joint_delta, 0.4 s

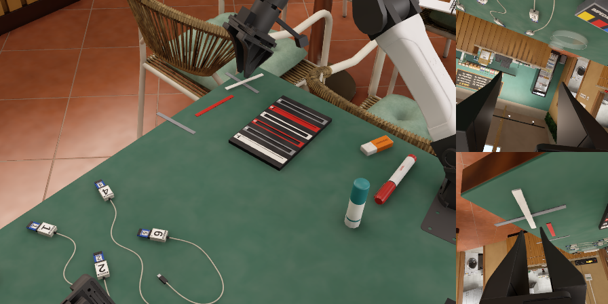R joints -18 52 52 73 50 -85, 547 -381 32, 24 60 -77, -93 38 1, 21. L joints -11 -40 151 7 71 -1, 354 303 129, 89 -16 -43, 11 98 -14, 75. Camera 53 431 701, 40 -60 -69, -83 -55 0

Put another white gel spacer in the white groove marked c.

R520500535451501517500
